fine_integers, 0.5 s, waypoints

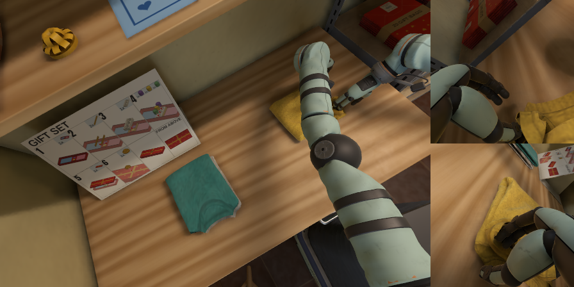R 533 -51 31, 1 3 -100, 7 100 3, 36, tips 13 15 104, 18 64 105, 4 64 105. L 667 -32 32, 1 -4 -100, -39 92 -4, 36, tips 13 -15 104, 18 -64 105, 3 -64 105. Base. Camera 328 389 655, 39 3 -92, -35 -92 -17
53348,-5073,3050,1077,31331,491,3649,1309,1485,10430,1763,6427,10474,364,6360,10494,66727,-3164,3245,-6312,30730,-578,3635,1259,-1476,10425,1771,-6357,10541,337,-6385,10482,0,0,0

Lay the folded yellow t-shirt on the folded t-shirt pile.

53693,-6761,3128,1076,31329,491,3679,1299,1507,10426,1767,6419,10476,363,6352,10497,66943,-4657,3182,-6739,30464,-1094,3625,1261,-1406,10434,1800,-6415,10481,341,-6372,10482,2,-18,0
